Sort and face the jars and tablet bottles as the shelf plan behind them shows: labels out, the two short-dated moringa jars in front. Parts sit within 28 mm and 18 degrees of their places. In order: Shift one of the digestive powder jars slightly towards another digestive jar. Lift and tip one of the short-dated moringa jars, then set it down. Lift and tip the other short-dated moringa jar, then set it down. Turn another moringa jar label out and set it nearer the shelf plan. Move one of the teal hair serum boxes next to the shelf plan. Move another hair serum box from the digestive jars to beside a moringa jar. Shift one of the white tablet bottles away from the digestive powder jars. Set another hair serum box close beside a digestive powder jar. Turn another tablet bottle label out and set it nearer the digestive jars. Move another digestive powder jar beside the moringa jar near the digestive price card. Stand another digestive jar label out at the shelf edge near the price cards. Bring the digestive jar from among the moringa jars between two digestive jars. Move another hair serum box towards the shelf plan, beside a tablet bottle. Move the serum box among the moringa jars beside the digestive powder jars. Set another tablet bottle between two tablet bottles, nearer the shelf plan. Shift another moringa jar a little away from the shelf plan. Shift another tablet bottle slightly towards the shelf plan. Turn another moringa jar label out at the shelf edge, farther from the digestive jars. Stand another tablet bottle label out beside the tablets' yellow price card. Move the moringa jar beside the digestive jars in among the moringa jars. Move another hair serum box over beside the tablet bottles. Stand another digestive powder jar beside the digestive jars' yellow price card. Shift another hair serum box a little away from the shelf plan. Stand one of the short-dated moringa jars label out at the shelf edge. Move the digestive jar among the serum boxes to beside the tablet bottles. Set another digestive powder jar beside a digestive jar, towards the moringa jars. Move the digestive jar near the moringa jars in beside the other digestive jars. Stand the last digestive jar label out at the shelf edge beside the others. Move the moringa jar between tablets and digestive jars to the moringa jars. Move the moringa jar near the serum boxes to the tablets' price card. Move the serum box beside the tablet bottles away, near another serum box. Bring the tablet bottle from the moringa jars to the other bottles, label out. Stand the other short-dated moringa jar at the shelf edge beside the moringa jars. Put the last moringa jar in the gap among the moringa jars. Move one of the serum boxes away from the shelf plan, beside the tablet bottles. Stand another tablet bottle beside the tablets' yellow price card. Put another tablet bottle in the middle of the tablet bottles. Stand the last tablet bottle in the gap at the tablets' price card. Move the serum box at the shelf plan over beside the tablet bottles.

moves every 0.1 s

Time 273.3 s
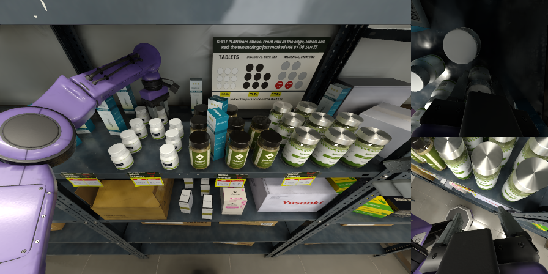C540 R597565294469585543581500558082e633586225 L453578373500600500549500587047e428538294 E500540

L499499500
L499494500500500500495
L499489500
L500486500
L500487500
hold
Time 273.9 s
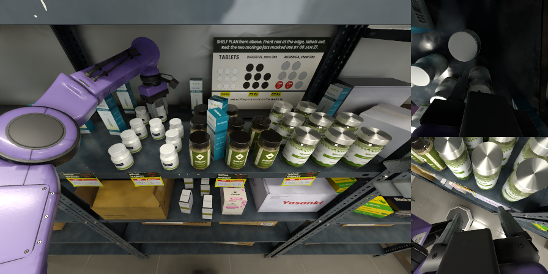C540 R597565294469585543581500558082e633586225 L452574373500600500549500587047e430538294 E500540

L500496499
hold
hold
hold
L500498499502501498500e489498497
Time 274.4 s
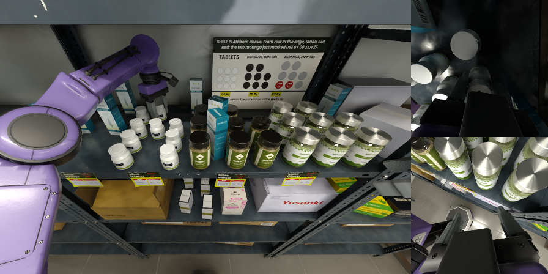C540 R597565294469585543581500558082e633586225 L452573373500600500549500587047e431538294 E500540

L499495497506501496500
L498491493512502493500
L496487488518503490500
L495481483525505486500
L493476480529505484500e425494448
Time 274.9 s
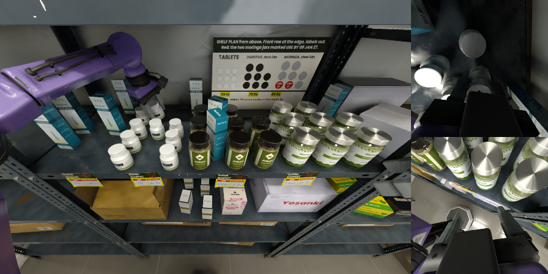C540 R597565294469585543581500558082e633586225 L451568369514596525551471581047e412531283 E500540

L493472478529505484500e430506449
L493472477525504486500
L495477476519504489500
L497483474513503492500
L501489470508503495500
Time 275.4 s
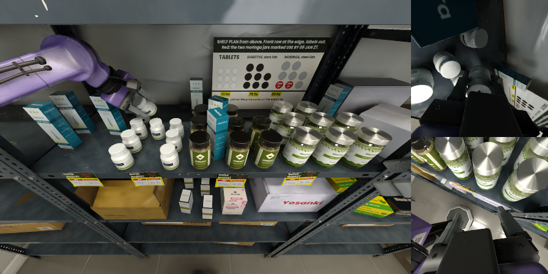C540 R597565294469585543581500558082e633586225 L449557358532578553547438563047e387535263 E500540

L503494466504503498500
L506500463500503501500e485510484
L508506462495504503500e489511492
L512512462491504505500e496504498
L514516464487504508500e504495501
